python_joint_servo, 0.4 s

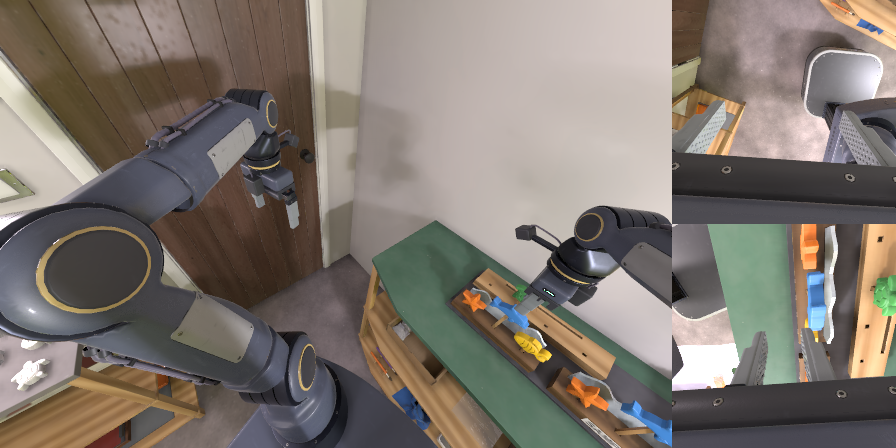R joints -22 24 -4 87 -18 76 -49, 466 -136 229, 0 0 -100, 96 -29 0, 32. L joints 31 -14 7 93 -17 93 -26, 270 411 334, 0 0 -100, 0 -100 0, 110. Torso joints 530. Base. Camera 37 51 687, 57 44 -70, 61 -79 0
right.servo_j([-0.384, 0.418, -0.068, 1.524, -0.315, 1.323, -0.858])
right.gripper.move(0.032)
left.servo_j([0.539, -0.248, 0.120, 1.620, -0.289, 1.619, -0.457])
left.gripper.move(0.110)
torso.move(0.530)
base.move(0.000, 0.000, 0.000)

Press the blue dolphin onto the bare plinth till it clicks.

finish()
